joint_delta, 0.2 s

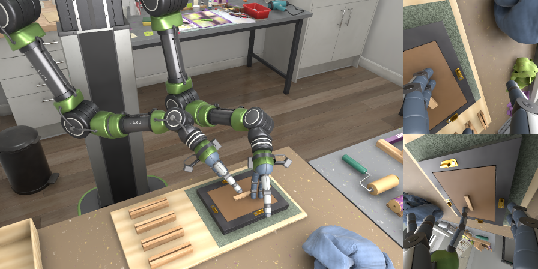R joints -55 16 89 -43 -49 -102, 502 282 91, 36 51 -78, -92 8 -38, 126, tips 0 -75 145, 12 74 147, -12 74 147. L joints 25 5 104 50 -59 130, 611 337 82, 47 -16 -87, 82 -28 49, 126, tips 0 75 145, 12 -75 146, -12 -72 147. Torso joints 550. Base. Camera 1157 -65 809, -75 29 -60, 35 94 1

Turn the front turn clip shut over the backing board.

R509510471498520508499t500500500i500500500m500500500 L507485478553530442500i500493497m500490495 T499 B500500500
